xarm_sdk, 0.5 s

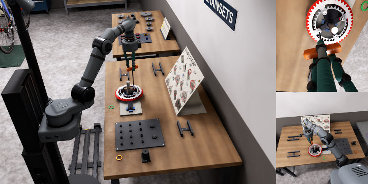R 488 384 200, 0 0 -100, -49 -87 -1, 27. Base. Camera 455 -1169 1070, 3 82 -57, 100 -8 -5
arm.set_servo_cartesian([488.1, 384.4, 200.2, -179.7, -0.1, -29.6])
arm.set_gripper_position(179)
base.move(0.0, 0.0, 0.0)

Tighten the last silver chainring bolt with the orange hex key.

arm.set_servo_cartesian([466.7, 380.5, 206.2, -179.6, -0.3, 3.8])
arm.set_gripper_position(2)
